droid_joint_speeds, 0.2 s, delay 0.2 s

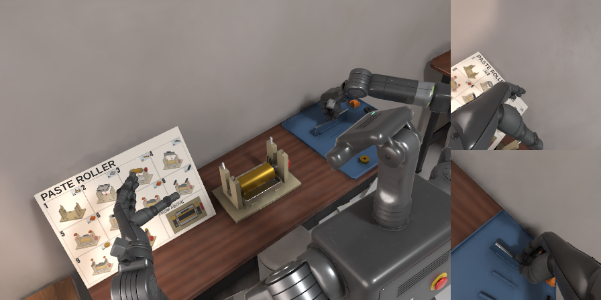R joints 94 64 -86 100 64 -66 35, 562 -344 60, 0 -12 -99, 100 8 -1, 7, tips 15 34 124, 21 56 125, 4 56 125, -13 54 123, -28 53 110. L joints 36 37 54 129 87 -91 86, 355 365 361, 47 -88 6, -88 -47 -3, 96, tips 15 12 123, 21 -106 124, 4 -106 125, -13 -107 122, -28 -104 102. Torso joints 228. Base. Camera -253 456 1002, 66 -30 -69, -51 -85 -11

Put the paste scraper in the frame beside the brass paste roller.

[0.16, -0.10, 0.13, 0.25, -0.07, -0.30, 0.34, 1.00, 0.000, 0.000, 0.000, 0.000, 0.000, 0.000, 0.000, 0.000, 0.000, 0.000, 0.000, 0.000, 0.000, 0.000, 0.000, 0.00, 0.00, 0.00, 0.00, 0.00, 0.00, 0.00, 0.00, 0.000, 0.000, 0.000, 0.000, 0.000, 0.000, 0.000, 0.000, 0.000, 0.000, 0.000, 0.000, 0.000, 0.000, 0.000, 0.000, 0.000, 0.000, 0.00]
